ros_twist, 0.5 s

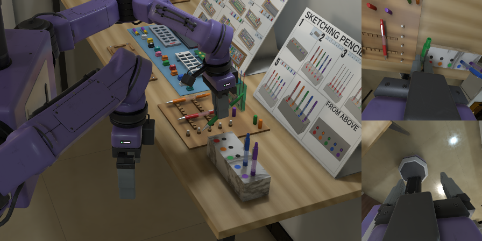R 341 -202 246, 0 0 -100, 0 -100 0, 94. L 529 217 116, 12 3 -99, 40 -92 2, 10. Base. Camera 442 -1065 953, -1 83 -56, 100 2 2

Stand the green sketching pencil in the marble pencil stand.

right_twist: {linear: {x: 0.000, y: 0.000, z: 0.000}, angular: {x: 0.00, y: 0.00, z: 0.00}}
right_gripper: {position: 0.094}
left_twist: {linear: {x: 0.037, y: -0.107, z: 0.045}, angular: {x: 0.24, y: -0.68, z: -0.12}}
left_gripper: {position: 0.000}
cmd_vel: {linear: {x: 0.000, y: 0.000}, angular: {z: 0.000}}
